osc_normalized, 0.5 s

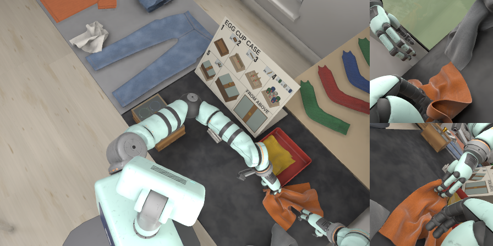R 561 -192 92, -1 3 -100, -16 99 3, 48, tips 12 9 104, 18 70 105, 3 69 105. L 515 -21 62, 1 -3 -100, -44 90 -3, 1, tips 13 -36 102, 18 -49 104, 3 -51 104. Base. Camera 117 -147 1228, 19 39 -90, 90 -43 0

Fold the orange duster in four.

[-0.062, 0.081, -0.049, 0.000, 0.003, -0.067, -0.19, 0.000, 0.000, 0.000, 0.000, 0.000, 0.000, 0.000, 0.000, 0.000, -0.001, -0.004, -0.004, 0.000, 0.000, 0.000, 1.00, 0.000, 0.000, 0.000, 0.000, 0.000, 0.000, 0.000, 0.000, 0.000, 0.000, 0.000, 0.000]
